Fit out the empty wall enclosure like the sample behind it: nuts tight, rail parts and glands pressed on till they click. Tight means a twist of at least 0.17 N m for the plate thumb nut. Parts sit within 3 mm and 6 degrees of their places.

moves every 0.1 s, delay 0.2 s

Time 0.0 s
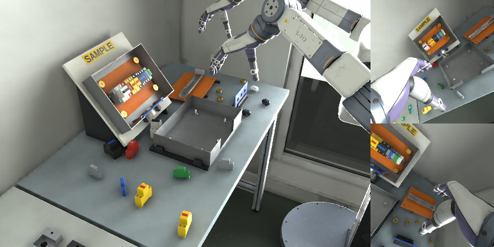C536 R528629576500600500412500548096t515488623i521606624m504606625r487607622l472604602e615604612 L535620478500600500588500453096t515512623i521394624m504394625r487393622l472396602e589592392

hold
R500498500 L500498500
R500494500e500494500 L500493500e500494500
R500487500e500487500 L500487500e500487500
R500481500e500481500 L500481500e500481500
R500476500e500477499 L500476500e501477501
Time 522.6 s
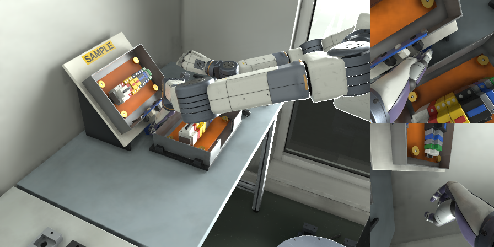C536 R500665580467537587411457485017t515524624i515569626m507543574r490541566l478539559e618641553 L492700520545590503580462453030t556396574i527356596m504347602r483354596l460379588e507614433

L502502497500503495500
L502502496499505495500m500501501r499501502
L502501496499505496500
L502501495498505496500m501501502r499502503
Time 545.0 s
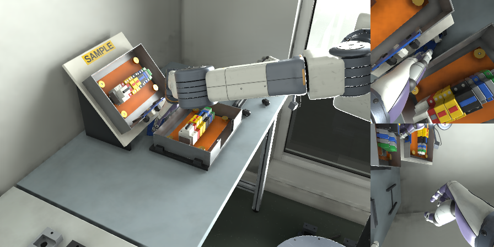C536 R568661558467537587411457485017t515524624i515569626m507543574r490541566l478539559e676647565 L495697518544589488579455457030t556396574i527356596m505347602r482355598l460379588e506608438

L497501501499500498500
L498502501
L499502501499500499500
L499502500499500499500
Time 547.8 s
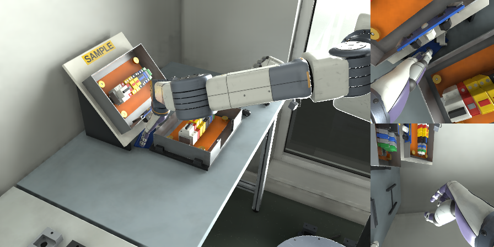C536 R568661558467537587411457485017t515524624i515569626m507543574r490541566l478539559e676647565 L486698501547588490580453463029t556396574i527356596m504347602r482355598l461380588e504607425

L498500497
L498499496499500499500
L498499495499500499500m500499499
L497499494
L497500493m500501500
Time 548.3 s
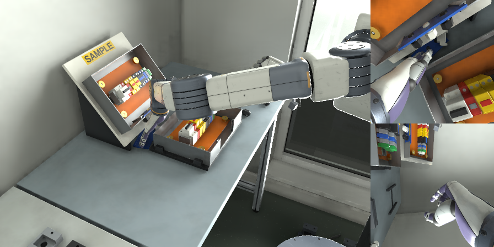C536 R568661558467537587411457485017t515524624i515569626m507543574r490541566l478539559e676647565 L485698500548587489580452464030t556396574i527356596m504346601r482355598l461379588e504607425

L498500492500500499500m499501501
L498500492m499500499
L498500492m499501501
L499500492
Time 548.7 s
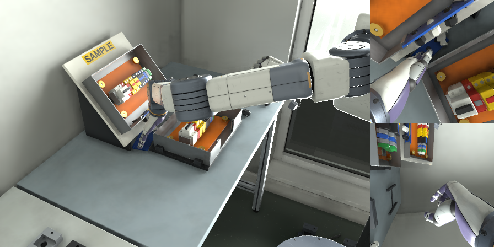C536 R568661558467537587411457485017t515524624i515569626m507543574r490541566l478539559e676647565 L484697497549586489579450464030t556396574i527356596m505346601r482355598l461379588e504607422

L498500492499499499500
L498500492m497501501
L498500492
L497501490
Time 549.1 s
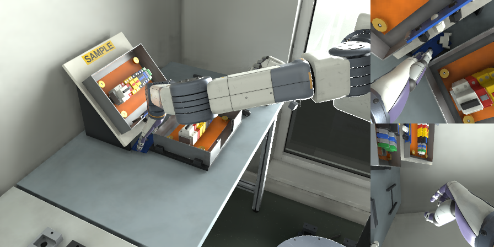C536 R568661558467537587411457485017t515524624i515569626m507543574r490541566l478539559e676647565 L484697495549586489579450464029t556396574i527356596m507347602r482355598l461379588e504607420

L497501489
L497501488499499500500m490500500
L496501487499499500500m487500500
L496501487m488501501
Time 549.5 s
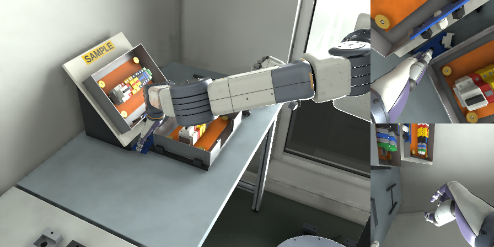C536 R568661558467537587411457485017t515524624i515569626m507543574r490541566l478539559e676647565 L483697492550586489578450463029t556396574i527356596m513347602r482355598l461379588e504606418

L498501489499500499500m494502502
L499501491m498501502
L499500492m503500500
L499500491500501500500
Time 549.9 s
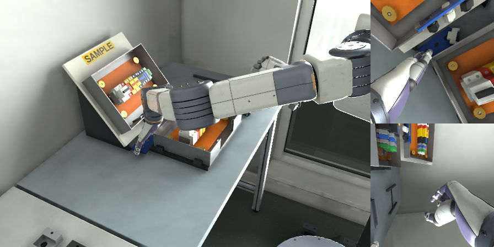C536 R568661558467537587411457485017t515524624i515569626m507543574r490541566l478539559e676647565 L481697487550586488578450463029t556396574i527356596m499347602r482355598l461379588e504606414

L498500491m504500500
L498500492500501500500e500495495
L498500495
hold
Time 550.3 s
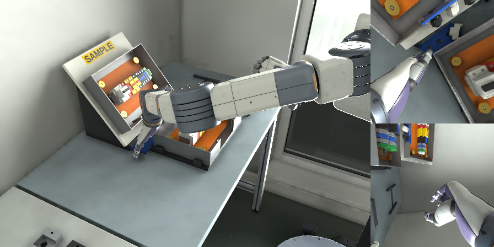C536 R568661558467537587411457485017t515524624i515569626m507543574r490541566l478539559e676647565 L481697483550586487578449462030t556396574i527356596m504347602r482355598l461379588e505605411

hold
hold
L500498500
L500496501
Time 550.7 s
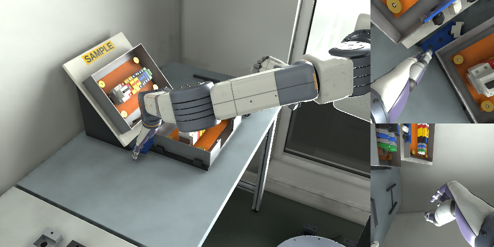C536 R568661558467537587411457485017t515524624i515569626m507543574r490541566l478539559e676647565 L481697482550586487577449462030t556396574i527356596m505347602r482355598l461379588e504604411

L500495501
L501495502
L502496507
L503498514500499500500
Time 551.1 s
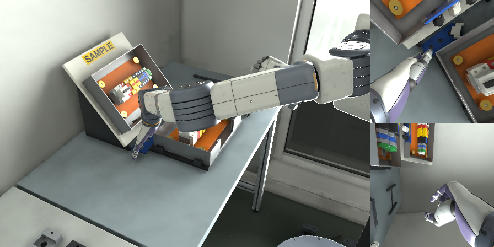C536 R568661558467537587411457485017t515524624i515569626m507543574r490541566l478539559e676647565 L481695482550586487577449462029t556396574i527356596m505347602r482355598l461379588e504604411

L503500517
L504501519500499500500
L506501523500498500500
L509501526500498500500
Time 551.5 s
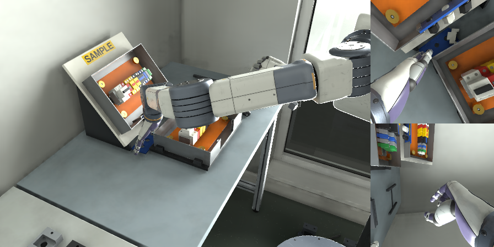C536 R568661558467537587411457485017t515524624i515569626m507543574r490541566l478539559e676647565 L482695488550586487578449463029t556396574i527356596m505347602r482355598l461379588e504604414

L509501523
L507501517
L506501514
L507501513500501500500
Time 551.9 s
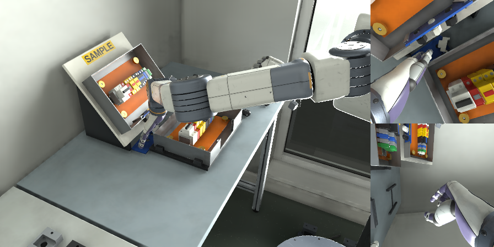C536 R568661558467537587411457485017t515524624i515569626m507543574r490541566l478539559e676647565 L486695498550586488579449465029t556396574i527356596m505347602r482355598l461379588e504606423

L507501513
L506501513e500498513
L504501508e500498508
L501500503
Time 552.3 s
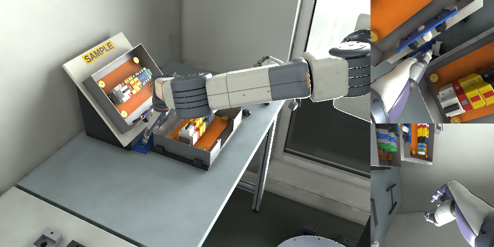C536 R568661558467537587411457485017t515524624i515569626m507543574r490541566l478539559e676647565 L488696503550586488578449464029t556396574i527356596m505347602r482355598l461379588e504607426

L500502500499500499500
L499503500
hold
hold
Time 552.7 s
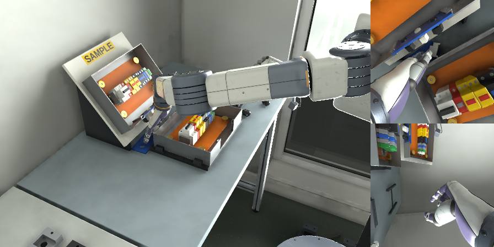C536 R568661558467537587411457485017t515524624i515569626m507543574r490541566l478539559e676647565 L489696505551585487578448464029t556396574i527356596m505347602r482355598l461379588e504607429

L499501500501500501500
L499502498502500502500
L499503497502501503500
L498503498
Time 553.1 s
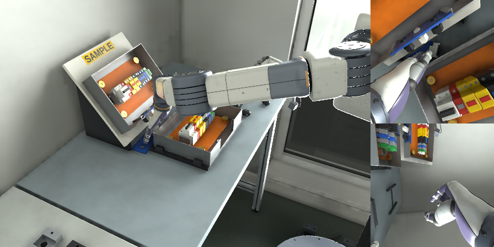C536 R568661558467537587411457485017t515524624i515569626m507543574r490541566l478539559e676647565 L488697505550586488578449464029t556396574i527356596m505347602r482355598l461379588e505607429

L497502499501500502500
L497502500
L497501500501500501500
L496501500501500501500m498498498
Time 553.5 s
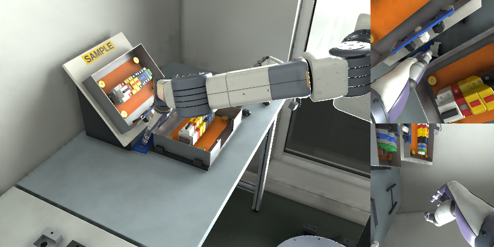C536 R568661558467537587411457485017t515524624i515569626m507543574r490541566l478539559e676647565 L488698504547588489580453462029t556396574i527356596m506348603r482355598l461379588e504607427

L496501499
L496501499500499501500m497498497
L496501500500499502500m496498497
L496502499
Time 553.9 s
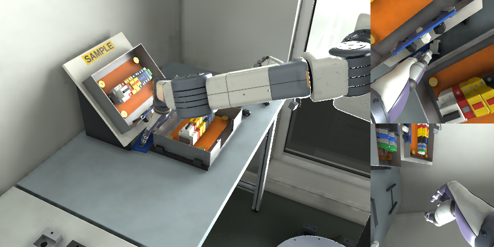C536 R568661558467537587411457485017t515524624i515569626m507543574r490541566l478539559e676647565 L486698504546588490580454461029t556396574i527356596m507348603r482355598l461379588e504608427

Lm495498498
L498501498m494498498
hold
Lm493497497l500501501
Ll499498497
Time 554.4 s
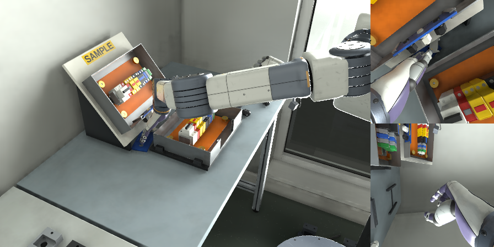C536 R568661558467537587411457485017t515524624i515569626m507543574r490541566l478539559e676647565 L485698504544589490581456461029t556396574i527356596m507348603r482355598l461379588e505608427

Lm492498497
Lm492498496
L500501500m496498497
L502501502m498501501
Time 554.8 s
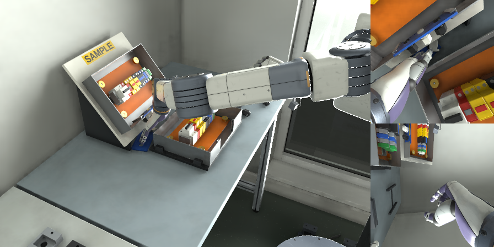C536 R568661558467537587411457485017t515524624i515569626m507543574r490541566l478539559e676647565 L485698504544589491581456461031t556396574i527356596m502344599r482355598l461380588e504608427

L503500505499500499500
L504500506m499503504
L504500506500500498500
L504500504500500498500m501503504
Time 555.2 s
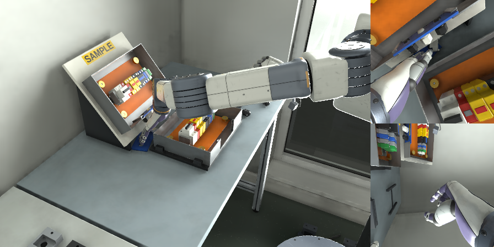C536 R568661558467537587411457485017t515524624i515569626m507543574r490541566l478539559e676647565 L486698505545589490581455462031t556396574i527356596m498344598r482355598l460379588e505608429

L503500501499500498500m503503504
L504500500m504503504
L504500500499500498500m505503504
Lm505504505
